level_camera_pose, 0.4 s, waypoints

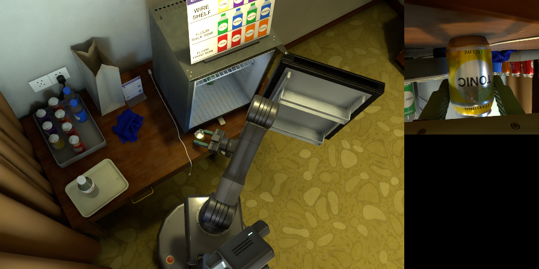R 116 1523 619, -88 29 37, -39 0 -92, 52. Base. Camera 2343, 8 92 38, 100 -9 0
R529881405412529537461500408052 B500500500

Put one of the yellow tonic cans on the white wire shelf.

R534842403426529561436500423046
